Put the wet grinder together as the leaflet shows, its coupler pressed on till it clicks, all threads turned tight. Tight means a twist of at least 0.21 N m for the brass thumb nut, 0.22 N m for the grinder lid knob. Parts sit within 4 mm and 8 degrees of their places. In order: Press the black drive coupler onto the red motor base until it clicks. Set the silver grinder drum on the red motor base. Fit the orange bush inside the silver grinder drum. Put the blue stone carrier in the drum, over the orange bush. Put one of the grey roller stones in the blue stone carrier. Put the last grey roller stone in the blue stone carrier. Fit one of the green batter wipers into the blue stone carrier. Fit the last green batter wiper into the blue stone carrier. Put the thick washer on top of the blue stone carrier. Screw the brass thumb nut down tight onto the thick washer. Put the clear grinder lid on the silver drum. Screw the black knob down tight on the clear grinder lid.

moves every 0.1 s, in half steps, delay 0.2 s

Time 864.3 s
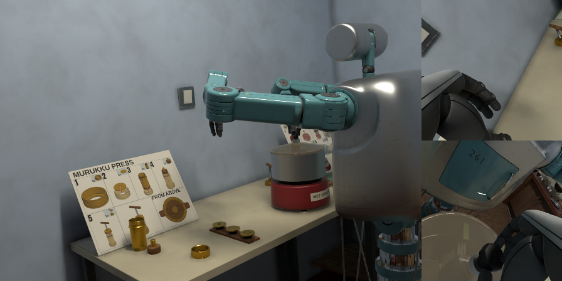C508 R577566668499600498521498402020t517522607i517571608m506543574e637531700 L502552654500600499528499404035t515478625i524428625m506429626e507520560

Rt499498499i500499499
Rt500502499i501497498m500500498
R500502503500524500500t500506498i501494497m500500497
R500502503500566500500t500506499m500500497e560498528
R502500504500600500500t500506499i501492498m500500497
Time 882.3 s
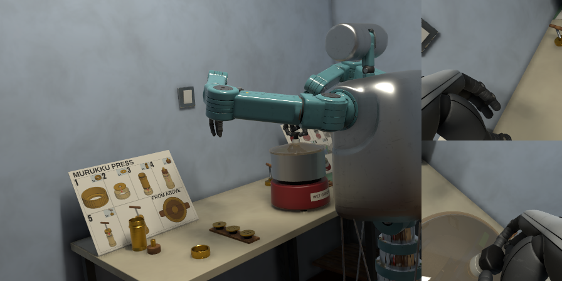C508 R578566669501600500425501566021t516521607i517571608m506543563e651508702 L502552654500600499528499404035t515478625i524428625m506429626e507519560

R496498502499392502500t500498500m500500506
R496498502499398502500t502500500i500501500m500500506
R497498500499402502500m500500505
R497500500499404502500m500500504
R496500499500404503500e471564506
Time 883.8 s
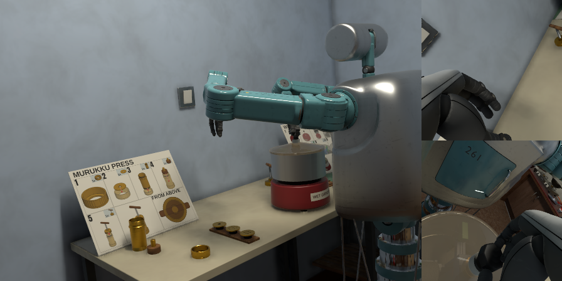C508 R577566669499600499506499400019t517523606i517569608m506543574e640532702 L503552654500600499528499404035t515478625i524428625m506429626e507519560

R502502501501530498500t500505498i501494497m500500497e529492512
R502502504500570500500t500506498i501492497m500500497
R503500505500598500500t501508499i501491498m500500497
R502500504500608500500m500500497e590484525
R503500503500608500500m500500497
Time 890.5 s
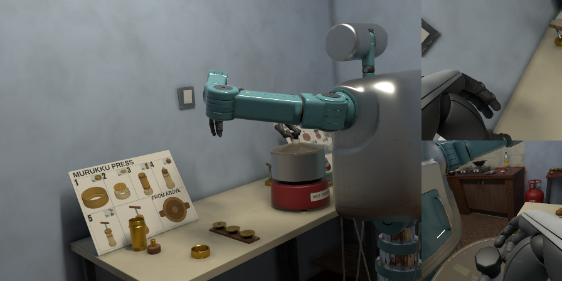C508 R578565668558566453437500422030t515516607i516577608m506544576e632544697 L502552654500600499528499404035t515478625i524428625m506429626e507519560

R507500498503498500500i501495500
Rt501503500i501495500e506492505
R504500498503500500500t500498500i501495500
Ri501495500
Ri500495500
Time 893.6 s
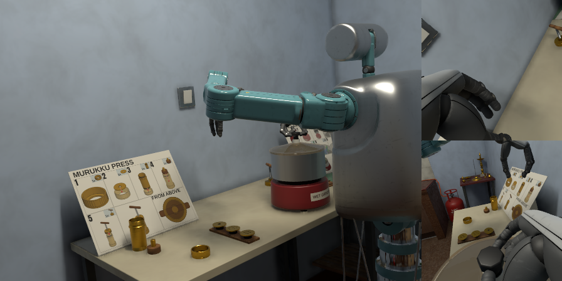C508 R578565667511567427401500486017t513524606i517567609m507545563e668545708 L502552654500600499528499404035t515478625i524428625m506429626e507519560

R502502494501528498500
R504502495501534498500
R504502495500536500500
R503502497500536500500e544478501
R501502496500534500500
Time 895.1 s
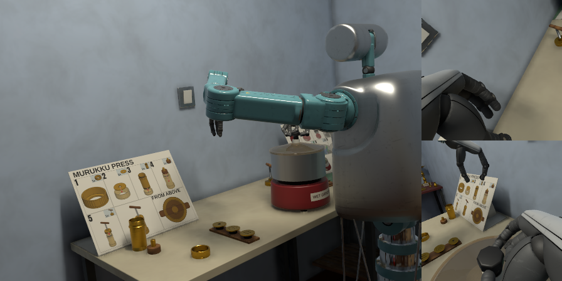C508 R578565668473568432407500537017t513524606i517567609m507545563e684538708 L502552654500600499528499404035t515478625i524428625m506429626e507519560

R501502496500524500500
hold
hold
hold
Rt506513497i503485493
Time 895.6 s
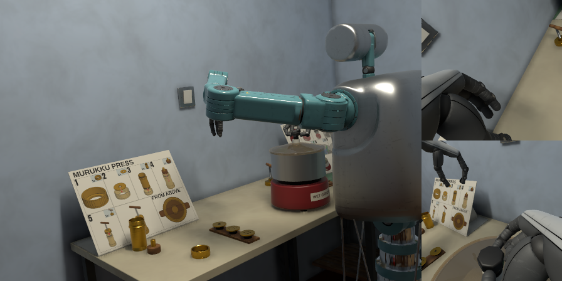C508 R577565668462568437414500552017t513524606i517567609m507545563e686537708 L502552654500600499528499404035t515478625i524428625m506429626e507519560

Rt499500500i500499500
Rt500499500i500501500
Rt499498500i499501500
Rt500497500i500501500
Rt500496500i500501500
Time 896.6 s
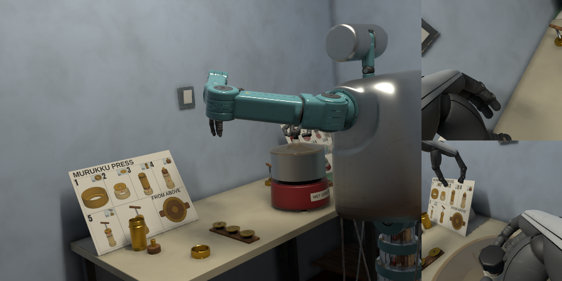C508 R577566667461568437415501553031t513515608i516579608m507544567e686537708 L503552654500600499528499404035t515478625i524428625m506429626e507519560

Rm500502506
Rm500501506
Rm500501506
R495500496m500501507
Rm500501507
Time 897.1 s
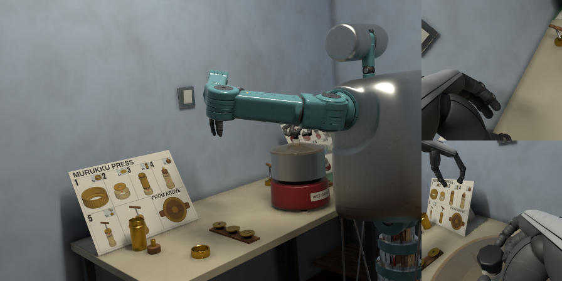C508 R578565668461568438416501554029t516516607i516578608m506543572e687537708 L503552654500600499528499404035t515478625i524428625m506429626e507519560

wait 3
Rm500503505
R495498493t500498502i500502502
R495478493t499493509i499507510
R495452496t499489515i499511516
R505430504510494495500t500491513e497452500
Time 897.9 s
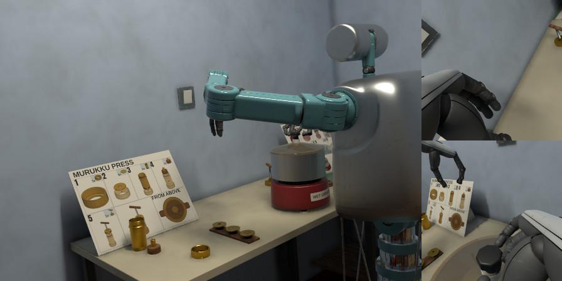C508 R578564668461568438416501554033t516514610i516580611m506544576e687537708 L503552654500600499528499404035t515478625i524428625m506429626e507519560

R520424520518490489500m500499498
R541430538522484487500m500498496
R553446549525482487500t500499501
R563468555527482487500
R568488556527482487500m500500499
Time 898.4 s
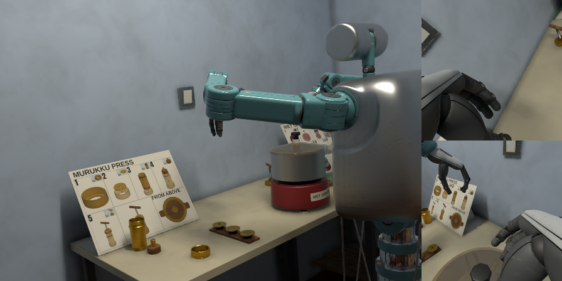C508 R585548675472579445411501546046t516505623i515589624m506544576e690526707 L502552654500600499528499404035t515478625i524428625m506429626e507519560

R569506558527484487500
R563514555526484488500
R553518546518488492500
R541518535511492496500
R523512520
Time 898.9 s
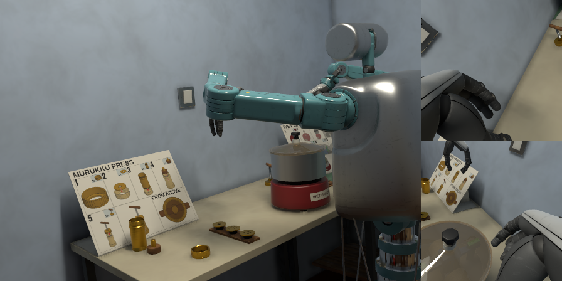C508 R602549689487591461406501533047t515504623i515589624m506544575e701527703 L502552654500600499528499404035t515478625i524428625m506429626e507519560

hold
R500502500501500498500
hold
R500500500
hold
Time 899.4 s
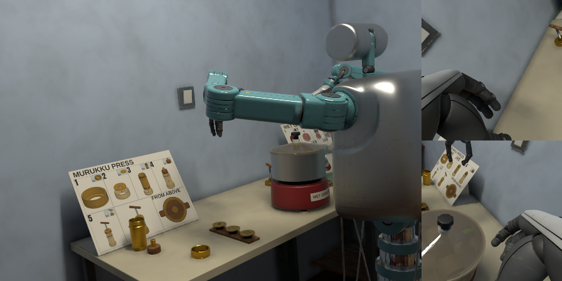C508 R605550692489592463405501532047t515504623i515589624m506544575e704528702 L502552654500600499528499404035t515478625i524428625m506429626e507519560

hold
hold
hold
hold
hold
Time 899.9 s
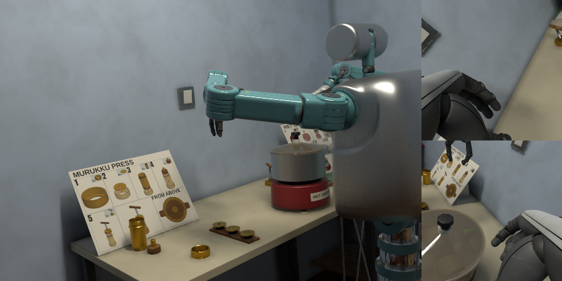C508 R605550692489592463405501532047t515504623i515589624m506544575e703527702 L502552654500600499528499404035t515478625i524428625m506429626e507519560

hold
hold
hold
hold
hold
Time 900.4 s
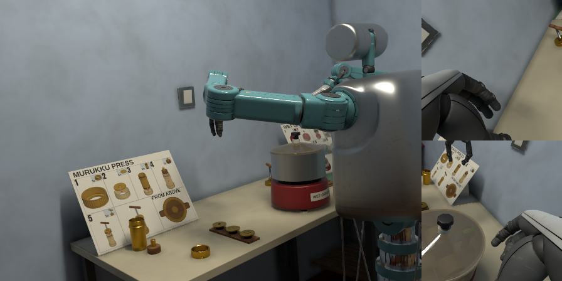C508 R605550692489592463405501532047t515504623i515589624m506544575e703527702 L502552654500600499528499404035t515478625i524428625m506429626e507519560

done
